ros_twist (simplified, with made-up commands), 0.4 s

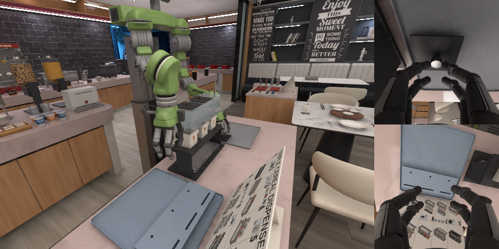R 542 -582 270, 0 0 -100, -24 97 0, 58, tips 19 -37 146, 18 37 147, -18 37 146, -18 -37 147. L 507 52 53, 39 0 -92, 0 100 0, 21, tips 18 17 147, 18 -20 147, -18 -20 146, -18 19 147. Base. Camera 850 -953 559, -50 77 -39, 85 53 -3

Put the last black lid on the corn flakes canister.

right_twist: {linear: {x: 0.000, y: 0.000, z: 0.000}, angular: {x: 0.00, y: 0.00, z: 0.00}}
right_gripper: {position: 0.058}
right_thumb: {thumb_x: 0.000, thumb_y: 0.000, thumb_z: 0.000}
right_index: {index_x: 0.000, index_y: 0.000, index_z: 0.000}
right_middle: {middle_x: 0.000, middle_y: 0.000, middle_z: 0.000}
right_ring: {ring_x: 0.000, ring_y: 0.000, ring_z: 0.000}
left_twist: {linear: {x: 0.001, y: -0.001, z: -0.016}, angular: {x: -0.02, y: 0.01, z: 0.00}}
left_gripper: {position: 0.004}
left_thumb: {thumb_x: 0.001, thumb_y: -0.033, thumb_z: -0.014}
left_index: {index_x: 0.000, index_y: 0.036, index_z: -0.017}
left_middle: {middle_x: 0.000, middle_y: 0.036, middle_z: -0.016}
left_ring: {ring_x: 0.000, ring_y: -0.040, ring_z: -0.017}
cmd_vel: {linear: {x: 0.000, y: 0.000}, angular: {z: 0.000}}
